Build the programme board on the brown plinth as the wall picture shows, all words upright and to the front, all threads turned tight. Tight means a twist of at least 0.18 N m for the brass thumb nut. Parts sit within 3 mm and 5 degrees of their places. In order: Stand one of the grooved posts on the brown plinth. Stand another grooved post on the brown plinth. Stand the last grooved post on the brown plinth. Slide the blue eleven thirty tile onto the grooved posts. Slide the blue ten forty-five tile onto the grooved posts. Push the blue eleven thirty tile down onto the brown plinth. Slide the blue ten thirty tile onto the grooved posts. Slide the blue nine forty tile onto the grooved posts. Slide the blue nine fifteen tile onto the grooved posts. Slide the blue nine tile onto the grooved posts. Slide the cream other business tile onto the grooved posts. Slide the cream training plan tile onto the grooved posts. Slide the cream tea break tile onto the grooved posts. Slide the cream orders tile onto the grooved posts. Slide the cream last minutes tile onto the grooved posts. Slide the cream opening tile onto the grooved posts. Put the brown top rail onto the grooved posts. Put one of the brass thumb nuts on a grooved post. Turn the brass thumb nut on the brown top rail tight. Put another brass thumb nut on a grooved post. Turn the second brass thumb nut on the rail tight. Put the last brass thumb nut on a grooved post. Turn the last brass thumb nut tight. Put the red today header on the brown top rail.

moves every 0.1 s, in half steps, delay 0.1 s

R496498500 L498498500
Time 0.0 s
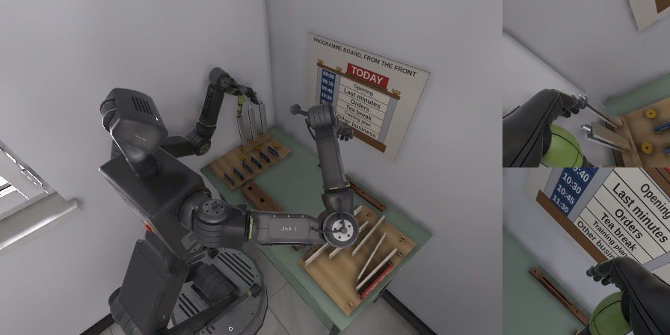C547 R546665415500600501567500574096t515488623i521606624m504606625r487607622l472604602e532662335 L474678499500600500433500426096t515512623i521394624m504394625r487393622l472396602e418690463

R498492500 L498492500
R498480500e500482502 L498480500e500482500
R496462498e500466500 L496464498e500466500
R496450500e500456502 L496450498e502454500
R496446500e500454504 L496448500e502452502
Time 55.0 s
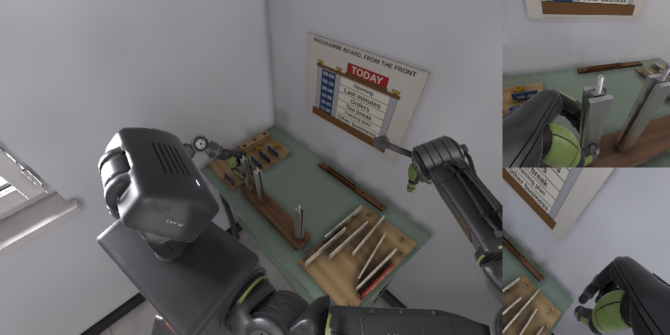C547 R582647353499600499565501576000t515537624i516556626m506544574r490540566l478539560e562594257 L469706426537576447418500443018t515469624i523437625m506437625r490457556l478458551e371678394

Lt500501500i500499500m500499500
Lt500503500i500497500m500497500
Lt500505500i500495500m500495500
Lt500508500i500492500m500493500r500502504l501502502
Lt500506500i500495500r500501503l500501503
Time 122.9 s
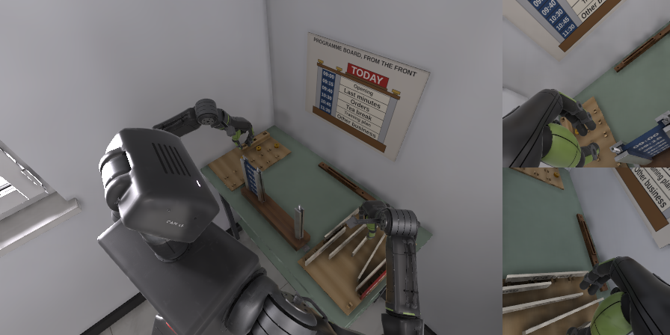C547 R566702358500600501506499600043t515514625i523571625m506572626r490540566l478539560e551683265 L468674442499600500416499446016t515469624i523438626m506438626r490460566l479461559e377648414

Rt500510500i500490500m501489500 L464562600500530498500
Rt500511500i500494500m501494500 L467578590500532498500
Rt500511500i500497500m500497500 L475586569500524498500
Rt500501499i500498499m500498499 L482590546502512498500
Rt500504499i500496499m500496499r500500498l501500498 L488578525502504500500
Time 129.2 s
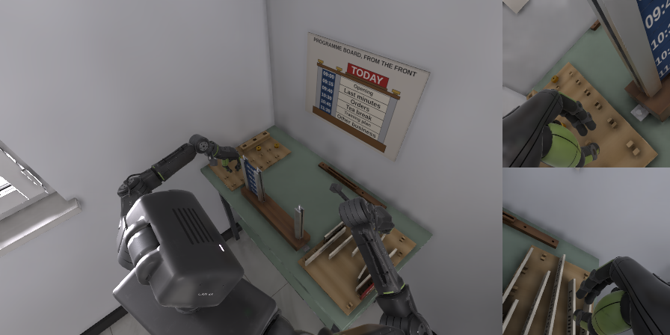C547 R567702355499600500596501527013t515532624i523561626m506561625r490540566l479539560e570681282 L452722449500600500409500458016t515469624i523438626m506438626r490460566l479461559e375675390

R509518509500562502500e524402538
R507524507500562504500e508420543
R504524504502562502500e498434544
R502524502502562500500e490452545
R502526502500562502500e484466546
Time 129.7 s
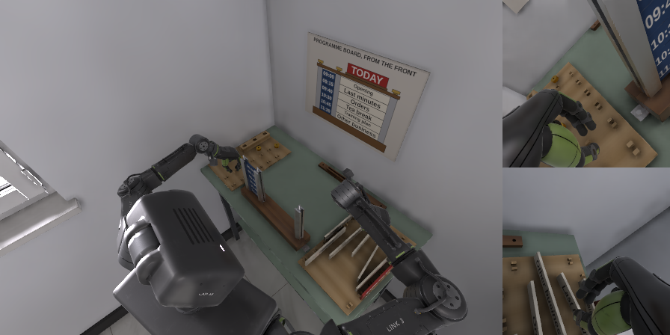C547 R569708357498600501597502475013t515532624i523561626m506561625r490540566l479539560e572660293 L452723449500600500409500458016t515469624i523438626m506438626r490460566l479461559e375675390

R502528504500560502500e480480544
R502528504502556500500e480486540
R502532502502548500500e481490536
R502534500500536500500e484496526
R500534500500520502500e488500519
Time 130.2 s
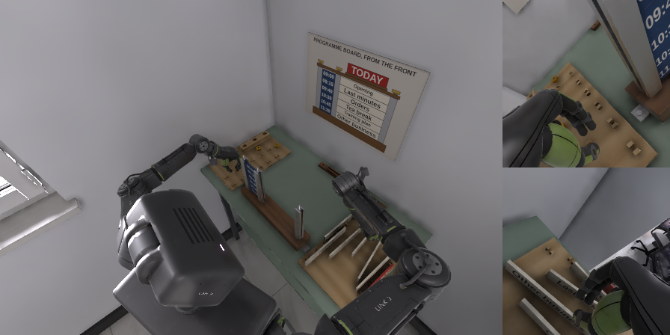C547 R569716359498600502572503431013t515532624i523561626m506561625r490540566l479539560e567656303 L452723449500600499409500458016t515469624i523438626m506438626r490460566l479461559e375675390

R500532498502508502500e493496513
R502520498
hold
hold
hold
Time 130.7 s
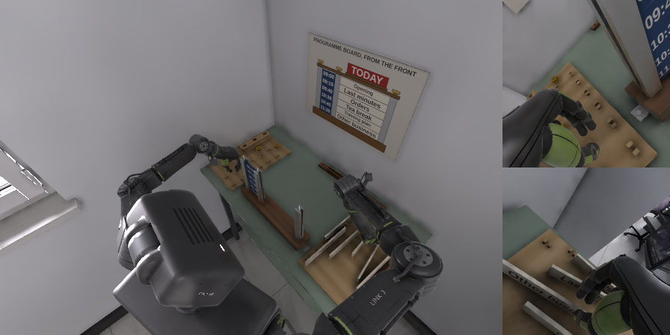C547 R569722359498600503567504426013t515532624i523561626m506561625r490540566l479539560e566656304 L452723449500600500409500458016t515469624i523438626m506438626r490460566l479461559e375675390

hold
hold
R502500496
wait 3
R498518496498500498500
R498536496
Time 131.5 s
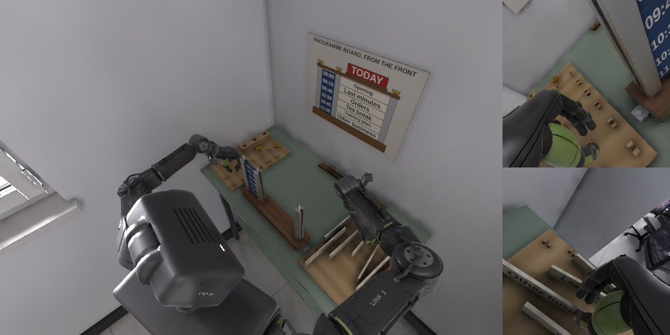C547 R570724359498600502567503426013t515532624i523561626m506561625r490540566l479539560e566657304 L452722449500600500409500458016t515469624i523438626m506438626r490460566l479461559e375675390

R498538496
R500528496500500500500
R500514496
R500502498
hold
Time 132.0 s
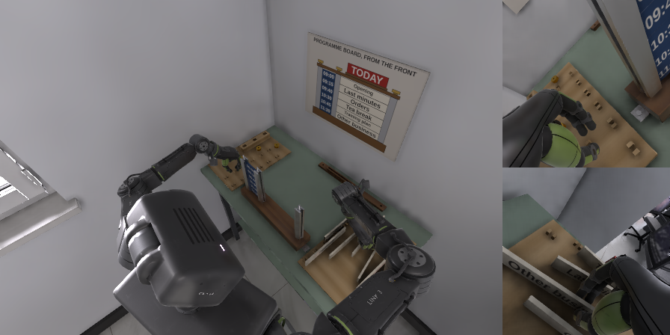C547 R569730358498600502567502426013t515532624i523561626m506561625r490540566l479539560e565661305 L452723449500600500409500458016t515469624i523438626m506438626r490460566l479461559e375675390

Rt500506500i500493500m500495500
hold
Rt500506500i500492499m500495500
Rm500495500
Rt500500499i500498499m500495500
Rt500505498i499496499m500499499
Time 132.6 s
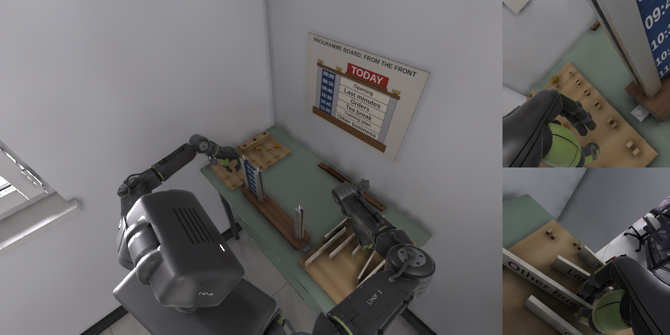C547 R569730358498600502567502426004t515536625i524554626m506554626r490540566l479539560e565660305 L452723449500600500409500458016t515469624i523438626m506438626r490460566l479461559e375675390

Rt501510497i499495498m500499498r500500499l500500499
Rt501515496i498494498m500497498r500500497l501500497
Ri498493498m499495498
R500490498m499494497r500500497l501500497
R500474498t502512496i499493497m499493496r500500497l501500498
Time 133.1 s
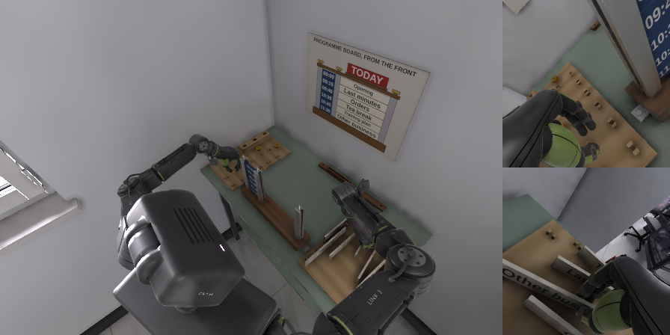C547 R569730359498600502568502426002t514538625i524554626m506556626r490540563l479539557e565660305 L452723449500600500409500458016t515469624i523438626m506438626r490460566l479461559e375675390

R502450498l500500498e504462504
R500424498m500494497r500500497l500500498e505432506
R491408507500492500500e497406510 Le504504502
R478400522500480502500r500501497l500501498e483394516
R461402536502466504500e476406518
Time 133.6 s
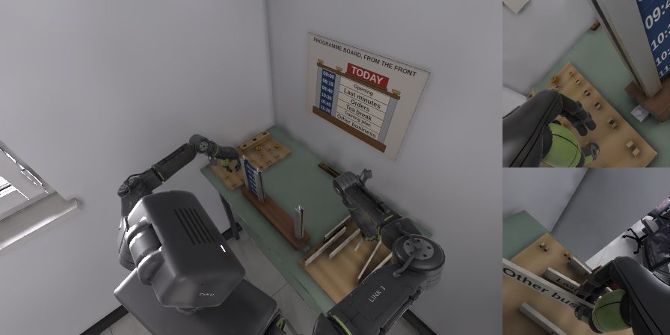C547 R568712360498600502571502429001t515538625i525553626m507555625r490540559l479539554e565641306 L452722449500600499409500458016t515469624i523438626m506438626r490460566l479461559e375676390

R444414544502450504500
R430424545502440504500t502512496r499501499l500501498
R424430542502436504500
R419436538502436504500
R413440535501436506500r500501499l500501499
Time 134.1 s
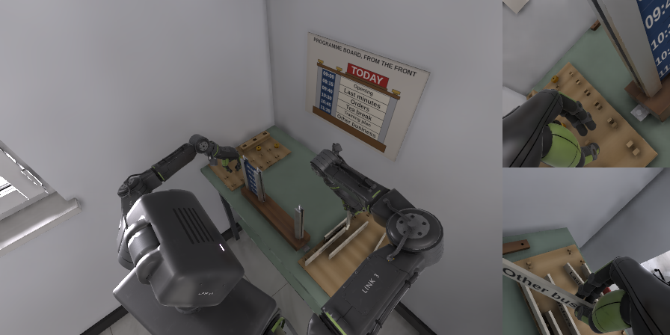C547 R548689373493600501598507479001t515538625i525553626m507555625r490541557l478541551e559627309 L452723449500600499409500458016t515469624i523438626m506438626r490460566l479461559e375676390

R408442529501436506500e475462511
R406444525501438506500
R404444522500438504500
R401446518498436504500
R403452514498444504500
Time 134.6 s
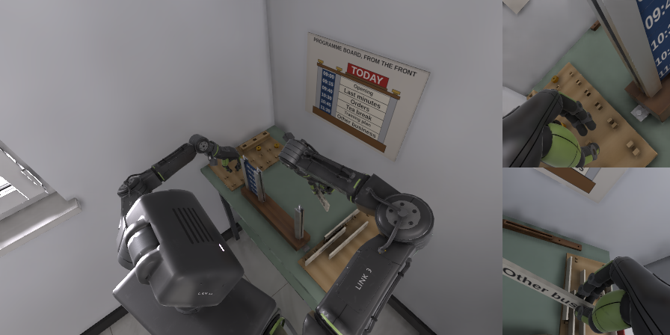C547 R524676379491599496594510532001t515538625i525554626m507555625r490542556l478542551e552618313 L452723449500600500409500458016t515469624i523438626m506438626r490460566l479461559e375676390

R402460508498456504500e464478520
R416474502500470504500
R442490500500486502500
R468510497500496502500
R490524497
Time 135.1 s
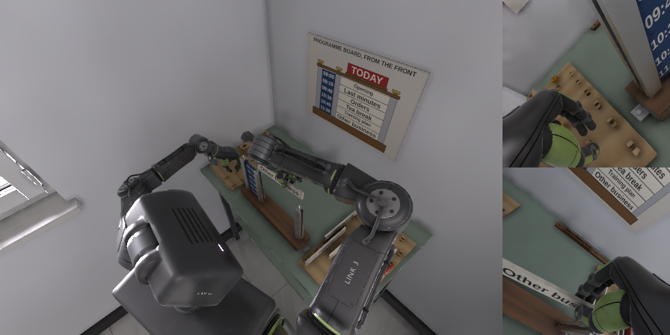C547 R503669381490599491580513559001t515538625i525554626m507555625r490542556l478542551e544615318 L452723449500600500409500458016t515469624i523438626m506438626r490460566l479461559e375676390

R500524498
R502512498
hold
hold
hold
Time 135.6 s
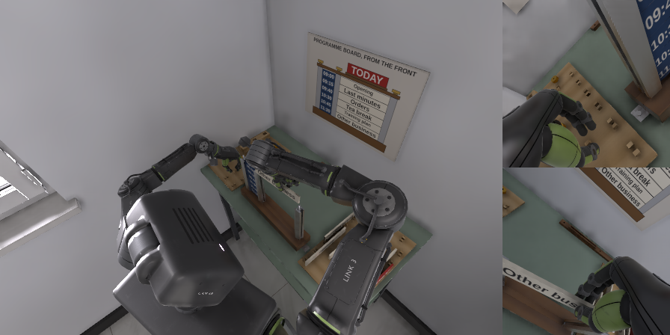C547 R502674381490599492580513559001t515538625i525554626m507555625r490542556l478542551e544617318 L452723449500600500409500458016t515469624i523438626m506438626r490460566l479461559e375676390

R504502498498504504500
R506508497497510506500t503513496r500501500
R506510495497512508500
R504510496497510508500
R502508496497506506500
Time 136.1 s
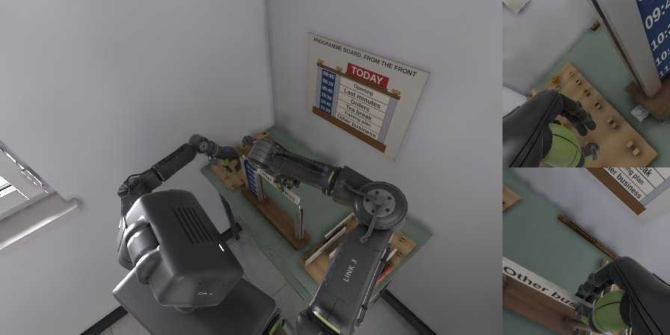C547 R503676381484598490583519553002t515538625i525554626m507555625r490543556l478542551e546619319 L452723449500600500409500458016t515469624i523438626m506438626r490460566l479461559e375676390

R502506498
R500504500500502500500
R500502502502504500500
R500502500
R502502498502500500500
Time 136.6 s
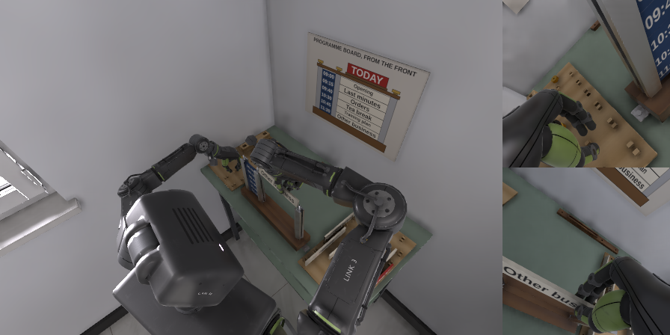C547 R503678382482598490584521550002t515538625i525554626m507555625r490543556l478542551e545621319 L452723449500600500409500458016t515469624i523438626m506438626r490460566l479461559e375676390

R502502498504498500500
R504500498506496497500
R499500494509498491500
R495500490514500483500
R491504489516500480500
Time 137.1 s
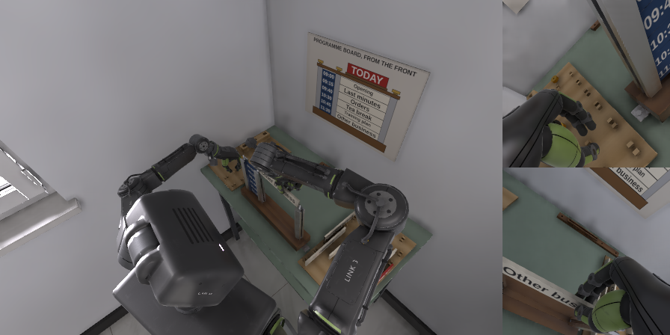C547 R503679381489599497584511552002t515538625i525554626m507555625r490543556l478542551e545619319 L452723449500600500409500458016t515469624i523438626m506438626r490460566l479461559e375676390

R491508491514500481500e479484508
R495510492509500487500
R497510494505500493500
hold
hold
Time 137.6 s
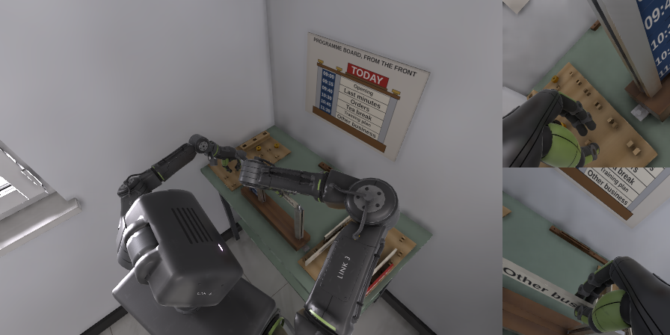C547 R502682381499600505585498553002t515538625i525554626m507555625r490543556l478542551e542618320 L452723449500600500409500458016t515469624i523438626m506438626r490460566l479461559e375676390

R502498498
hold
R500500498
R500512496
R500528496
R502552498
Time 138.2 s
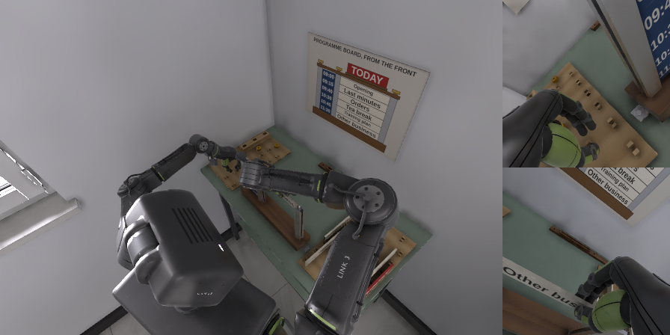C547 R502684381499600505585498553002t515538625i525554626m507555625r490543556l478542551e542620321 L452723449500600500409500458016t515469624i523438626m506438626r490460566l479461559e375676390

R502574498
R500584498e494542521
R500586498500500500500e490544521
R500586496e492548519
R500586496e496556517
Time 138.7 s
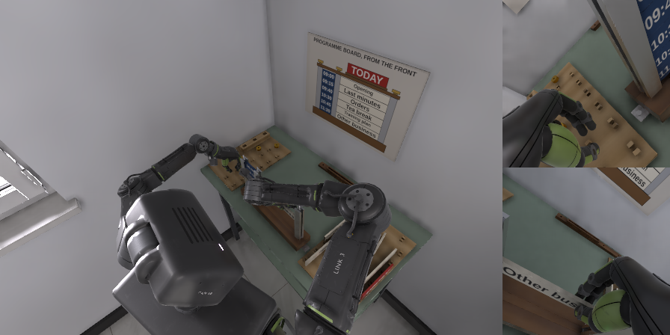C547 R502708381499600504585499553002t515538625i525554626m507555625r490543556l478542551e541632326 L452723449500600500409500458016t515469624i523438626m506438626r490460566l479461559e375676390

R500574498500498500500e501566512
R502560498e503566508
R502542496500500500500e500540504
R500524496
R500510498
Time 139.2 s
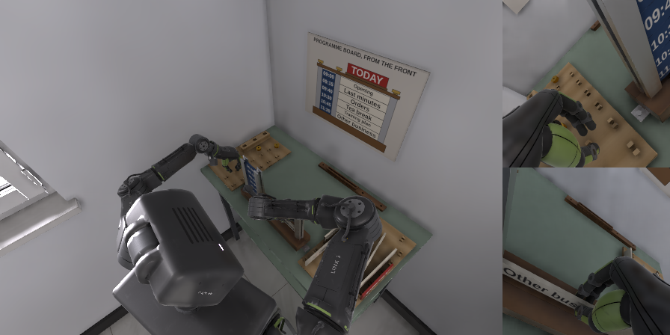C547 R502723381499600504585499553002t515538625i525554626m507555625r490543556l478542551e541644328 L452723449500600499409500458016t515469624i523438626m506438626r490460566l479461559e375676390

hold
hold
hold
Rt501507498i499496499m500497499
Rt500501500i500499500m500499500
Rt500498500i500502500m500502500
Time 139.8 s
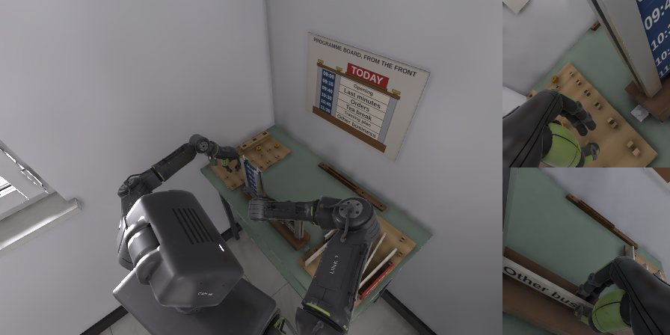C547 R502723381499600504585499553003t515537625i525554626m507556626r490543556l478542551e541644328 L452723449500600500409500458016t515469624i523438626m506438626r490460566l479461559e375676390

Rt500496500i500504500m500504500
Rt500493499i501509499m500508499r500499502l500499501
Ri499508500m500506500r500498504l501498505
Rt500497500i499504500m500503500r500499503l500499504
Rr500499506l500500504
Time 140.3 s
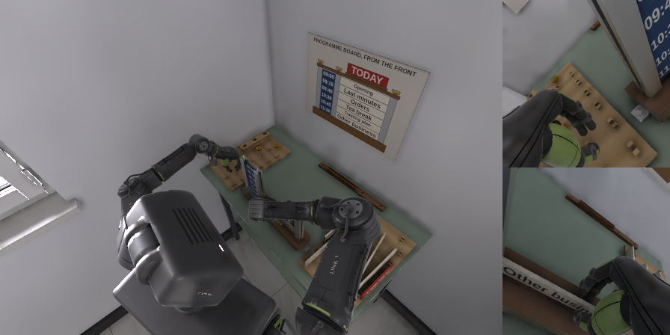C547 R502723381499600504585499553018t515530625i524563626m507563625r490541560l478540555e541644328 L452723449500600500409500458016t515469624i523438626m506438626r490460566l479461559e375676390

R500490498t500501500l501499504
R500474498r500499505l501499504
R504452502500502500500r500500502l501499503
R509428507r500500502
R522416520500508500500
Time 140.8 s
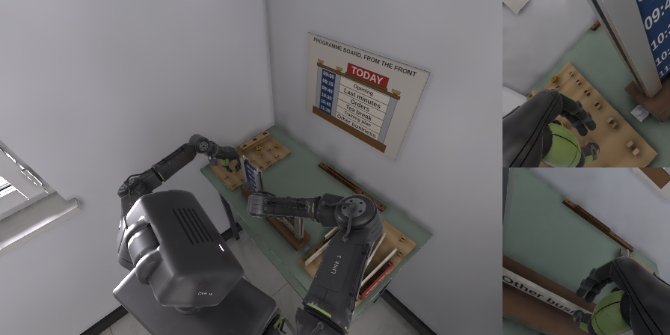C547 R503713382499600504585499553017t515531624i524562626m507563625r490540565l479539559e542639327 L452723449500600500409500458016t515469624i523438626m506438626r490460566l479461559e375676390

R542416534500520500500e497456494
R564428542500532498500t500503499i499497499m499499499
R586442538500540496500t501507498i499495499m499497499r500500498l500500499
R604462520500548496500t500502500i500498500m500499500r499500500l500500501
R614480499500552498500t500504499i500498499m500498499r500500499l500500499
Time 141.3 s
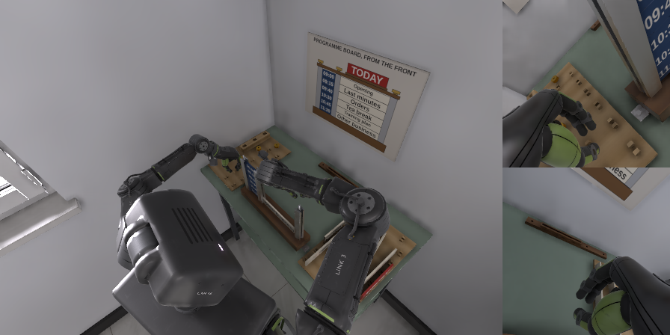C547 R525696391502600503598497519010t516535624i523559625m506561625r490540565l479539559e544632325 L452723449500600499409500458016t515469624i523438626m506438626r490460566l479461559e375676390

R616496476500554498500t500507498i500497499m500496499r500500497l500500497e524502484
R614508457500556496500t500497501i500502501m500500501r500500501l500500501
R609514443499556494500i500503501l500500502
R600522432498554496500r500500502l500500502
R595524422498554496500e535504468
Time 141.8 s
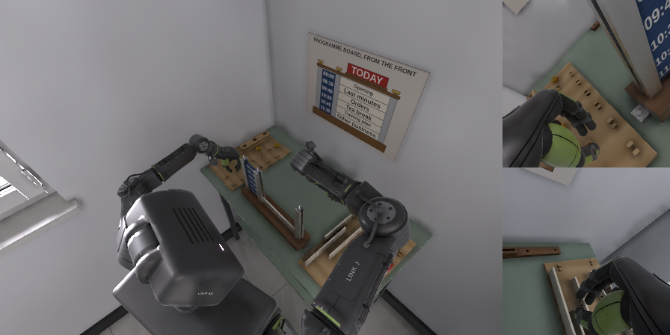C547 R555700378506600499594494467013t515533624i523560625m506561625r490540566l478539560e554635318 L452723449500600500409500458016t515469624i523438626m506438626r490460566l479461559e375676390

R588528417498556496500e533500467
R582528414498554498500e537510464
R578534410496554498500e538518458
R573540406496550498500
R567542409496540498500
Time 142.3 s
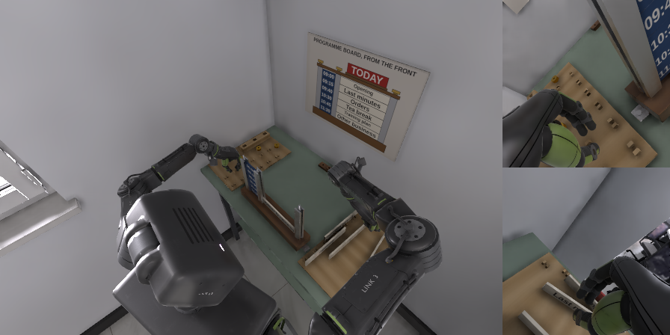C547 R577710354506600493567491427013t515533624i523560625m506561625r490540566l478539560e564638306 L452723449500600499409500458016t515469624i523438626m506438626r490460566l479461559e375676390

R556542418498528498500
R540544436500516500500
R524542459500506500500
R510536483
R502526496
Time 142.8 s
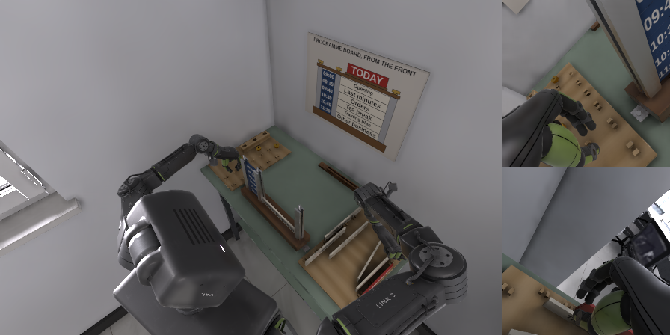C547 R585720342506600492559490420013t515533624i523561625m506561625r490540566l478539560e571645297 L452722449500600500409500458016t515469624i523438626m506438626r490460566l479461559e375676390

R498510498500500500500
R500500498
hold
hold
R500518496e497506506
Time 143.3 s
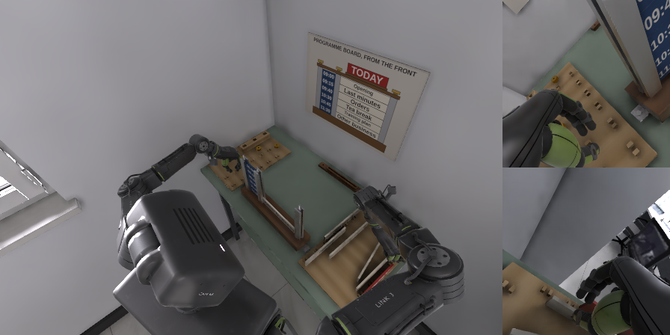C547 R584722342506600492559490420013t515533624i523561625m506561625r490540566l478539560e571646297 L452722449500600500409500458016t515469624i523438626m506438626r490460566l479461559e375676390

R500536496e495516511
R500538496e495518511
R500530498e495518509
R500516498
hold
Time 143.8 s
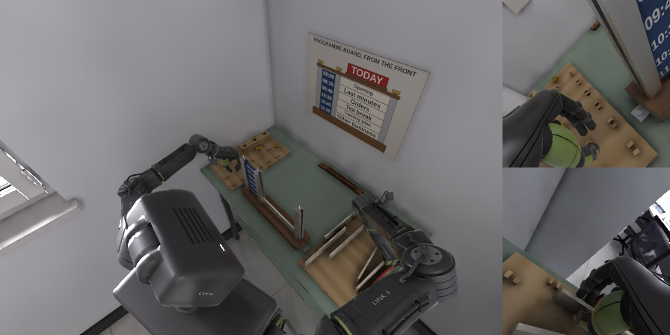C547 R584730342505600492559490420013t515533624i523561625m506561625r490540566l478539560e570650299 L452722449500600500409500458016t515469624i523438626m506438626r490460566l479461559e375675390

hold
Rt500506500i500495500m500495500
R500498498
Rt500506500i500495500m500495500
Rt500505500i500495500m500495500
Rt500502499i500499499m500499499
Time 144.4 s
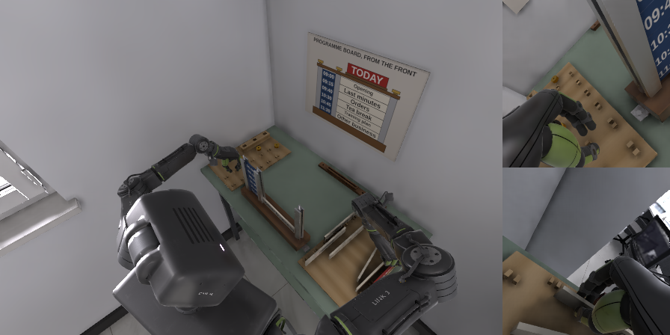C547 R584730342506600492559490420004t515537625i524556626m506556626r490540566l478539560e570650299 L452723449500600500409500458016t515469624i523438626m506438626r490460566l479461559e375675390

Rt500506498i499498499m500498499r500500499l501500499
Rt501511496i499496498m500496497r500500497l501500497
Rt501513495i499495498m500495497
Rt501512496i499494498r500500497l501500497
Rm499494498r500500497l501500498
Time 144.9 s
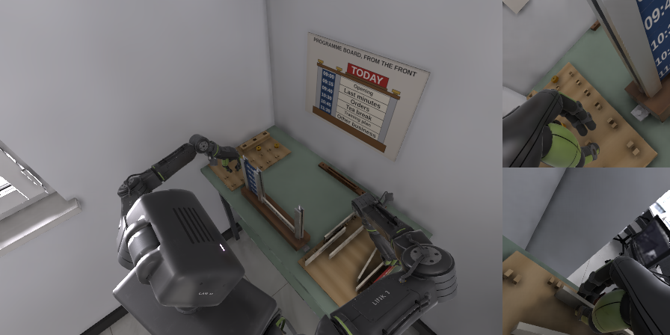C547 R584730342505600492559490420002t516539624i524556625m507555625r490540563l479539557e570650299 L452723449500600500409500458016t515469624i523438626m506438626r490460566l479461559e375675390

Rl501500498
Rr500500497l500500498
hold
R500494498r500501497l500500498
R500482498
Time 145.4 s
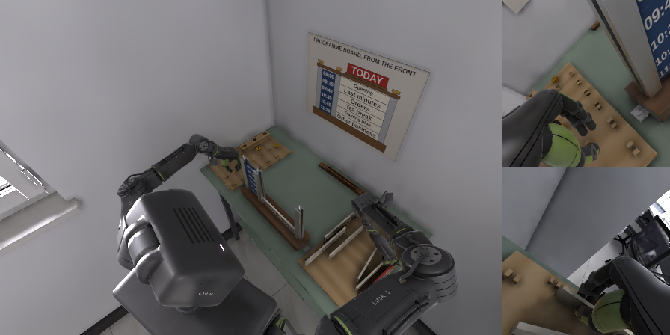C547 R584729342506600492559490420002t515538624i524555625m506555625r490540558l479539553e570650299 L452723449500600500409500458016t515469624i523438626m506438626r490460566l479461559e375675390

R500462498
R500436498r500501498l500501499
R498416498
R490406505500496502500
R475406514502490502500r499501499l500501499e490436503
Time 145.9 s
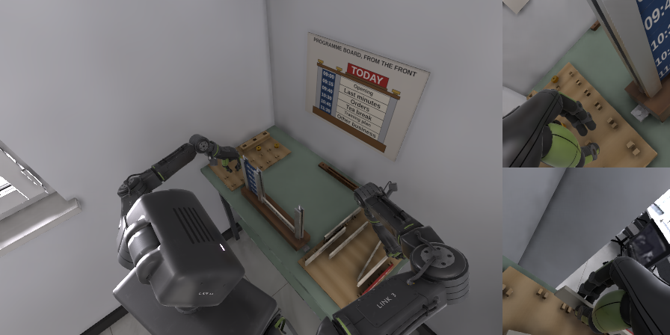C547 R583712343505600492560491421002t515538624i524555625m506555626r490541557l479540552e571641296 L452722449500600500409500458016t515469624i523438626m506438626r490460566l479461559e375675390

R451410533502478502500e477426516
R427414549502462504500e467424527
R411426559505450506500e461430530
R406436562505442508500e462444526
R404442562505438508500e466460525
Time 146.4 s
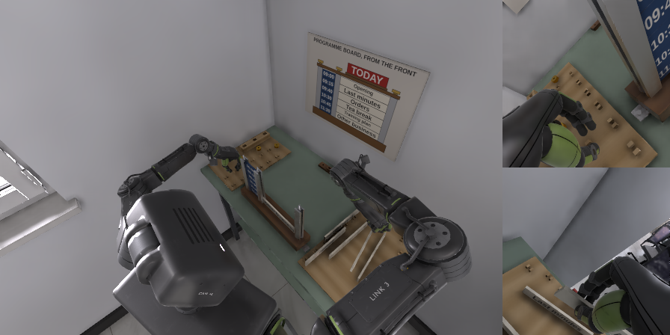C547 R563691356503600497586496449002t515538624i524555625m506555626r490542556l478541551e563621301 L452723449500600499409500458016t515469624i523438626m506438626r490460566l479461559e375676390

R402446564505436510500e466466525
R400450564503436510500e463472530
R398452564501438510500e461478532
R396452563501438510500e461482532
R396452563501438510500e459484532
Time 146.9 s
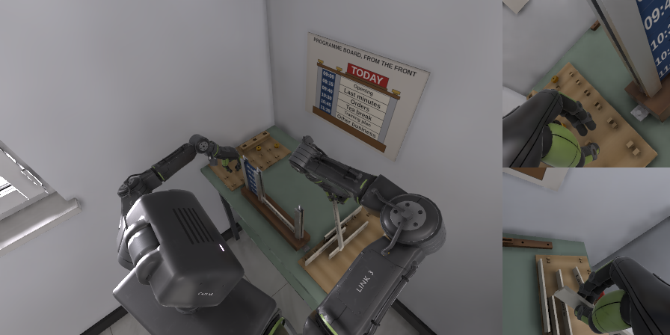C547 R535678374496600499600505506002t515538624i524555625m506555626r490542556l478541551e552614309 L452723449500600499409500458016t515469624i523438626m506438626r490460566l479461559e375676390

R396454563499438510500e459496536
R396456563497438510500e458504540
R393458561499446508500
R391460559499458506500
R397468552498474504500e425516554
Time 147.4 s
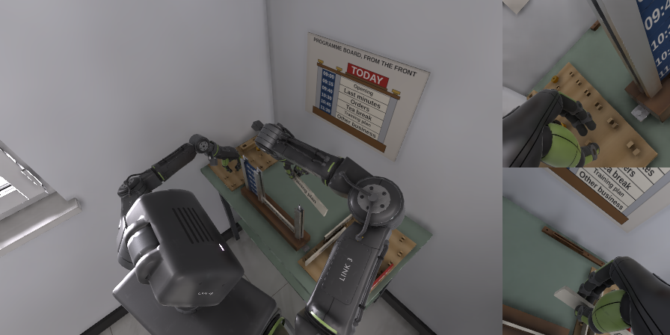C547 R503665393490599492582513556002t515538624i524555625m506555626r490542556l478541551e538613321 L452723449500600500409500458016t515469624i523438626m506438626r490460566l479461559e375676390

R408480543500488502500e423520550
R433500529
R457518516
R480530506
R496532498
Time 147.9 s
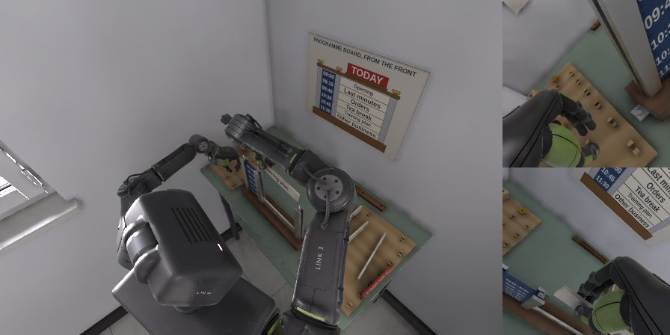C547 R489668400489599491580514559002t515538624i524555625m506555626r490542556l478541551e525618329 L452723449500600500409500458016t515469624i523438626m506438626r490460566l479461559e375676390

R502520496
R502506498
hold
hold
R500508496496498496500
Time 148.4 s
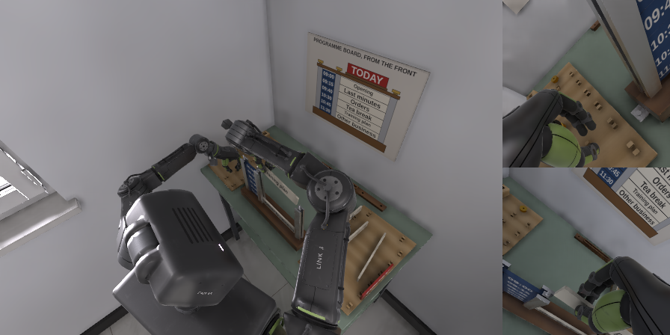C547 R489671400489599492580513559002t515538624i524555625m506555626r490542556l478541551e525620330 L452723449500600500409500458016t515469624i523438626m506438626r490460566l479461559e375676390

R500520496493498495500
R500524498491498495500
R500522498491498495500
R500516496494498497500e489524513
R502510496498500498500e497524510
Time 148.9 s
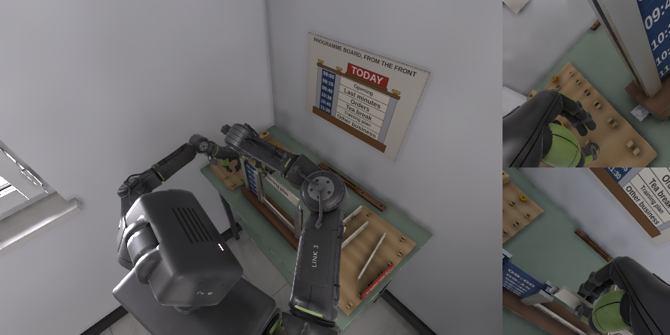C547 R489677400494599484579514559002t515538624i524555625m506555626r490542556l478541551e522624332 L452723449500600500409500458016t515469624i523438626m506438626r490460566l479461559e375676390

R502504500
R502500502502502500500m500494496r500501500l500501500
R500500502
R500502498502502500500
R500500496504500500500
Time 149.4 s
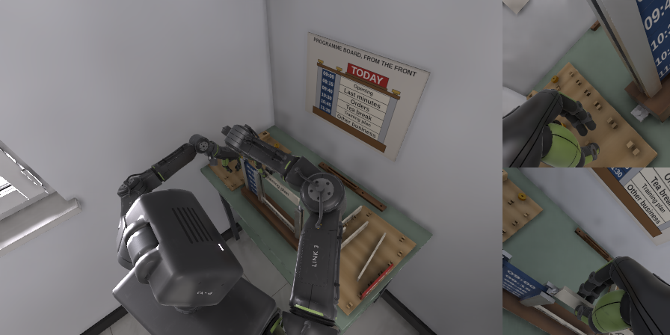C547 R489678400494599486580513558002t515538624i523555625m507555625r490543556l478542551e522626333 L452723449500600500409500458016t515469624i523438626m506438626r490460566l479461559e375676390

R502498496504496498500
R499500494509496491500
R495502490515500484500e494502503
R493504489516500480500e491512507
R491508491514500481500e487512507
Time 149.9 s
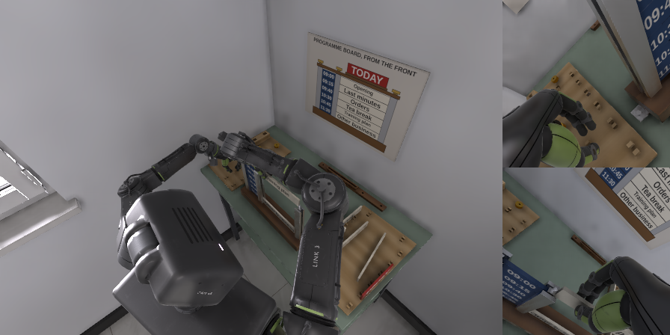C547 R489679400504600495580499560002t515538624i523555625m507555625r490543556l478542551e523626333 L452723449500600500409500458016t515469624i523438626m506438626r490460566l479461559e375676390

R493510493509500487500e489512507
R497510494505500491500e493516507
hold
hold
hold
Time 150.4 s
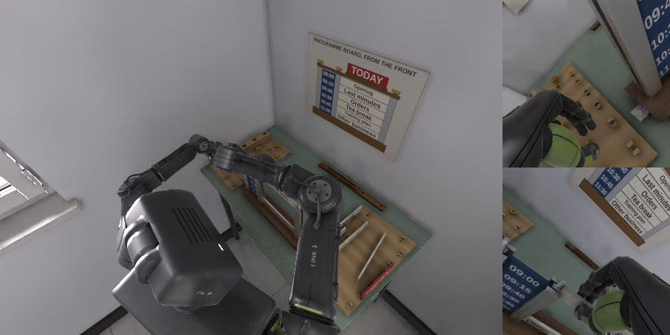C547 R488682399512599500579491560002t515538624i524555625m507555625r490543556l478542551e522628334 L452723449500600499409500458016t515469624i523438626m506438626r490460566l479461559e375676390

hold
hold
R502512496500500502500
R502532496
R502558498500500502500e507554509
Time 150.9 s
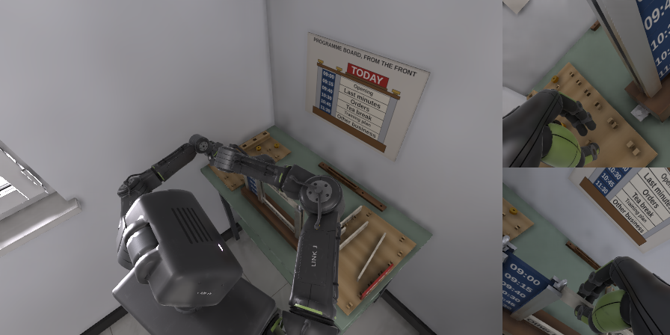C547 R488685399511599500580491560002t515538624i524555625m507555625r490543556l478542551e522630334 L452723449500600500409500458016t515469624i523438626m506438626r490460566l479461559e375676390

R500578498500500504500e509580511
R500588496502500504500e509586507
R500588496502500504500e504590504 Le502504500
R500578496e500584500
R502566496502500502500e496570498
